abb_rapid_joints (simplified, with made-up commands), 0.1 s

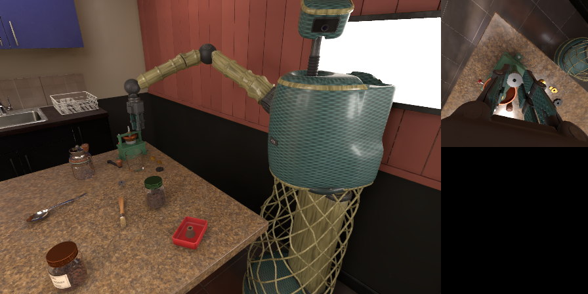R joints 137 52 22 85 121 68 146, 772 -578 169, 0 0 -100, -69 72 0, 27. Torso joints 806. Base. Camera 730 838 637, -29 -86 -41, -95 32 0
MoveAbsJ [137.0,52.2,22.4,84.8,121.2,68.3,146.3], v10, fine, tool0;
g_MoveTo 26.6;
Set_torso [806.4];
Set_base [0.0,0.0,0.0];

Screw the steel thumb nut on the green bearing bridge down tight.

MoveAbsJ [137.9,51.1,20.2,84.9,123.0,66.9,160.4], v100, fine, tool0;
g_MoveTo 0.4;
